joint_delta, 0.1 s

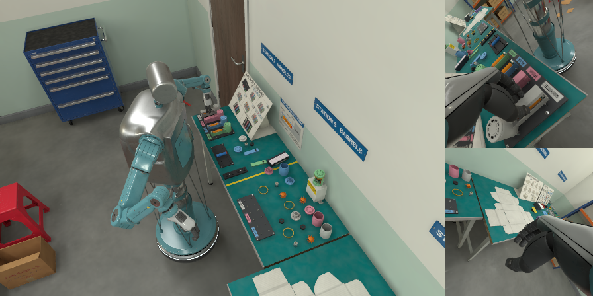R joints -22 50 63 132 59 -101 23, 287 -521 330, 1 0 -100, 91 -42 1, 38, tips 15 20 125, 21 73 125, 4 73 125. L joints 137 134 -132 75 88 -88 -111, 97 609 63, -12 14 -98, -43 88 18, 18, tips 15 -29 124, 21 -63 125, 3 -63 126. Torso joints 396. Base. Camera 628 -1171 1536, -17 68 -71, 98 17 -7

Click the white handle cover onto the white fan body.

R500500500500500500500501t500499500 L497512509505501510491485t503470488i499519492m502512495
